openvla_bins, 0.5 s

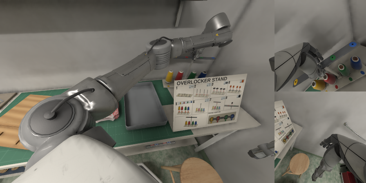R 310 128 191, 0 71 70, 99 7 -8, 104, tips 9 -10 133, 25 112 135, 7 113 135, -11 113 131. L 411 -250 662, 0 71 70, -8 70 -71, 32, tips 15 -27 134, 26 -74 135, 7 -75 136, -11 -44 71. Base. Camera 547, 0 -71 -70

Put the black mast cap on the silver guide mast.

128 128 128 128 128 128 255 128 128 128 128 128 128 128 128 128 128 128 128 129 117 99 128 128 128 74 128 127 128 128 129 128 128 129 127 128 128 128 128 128 128
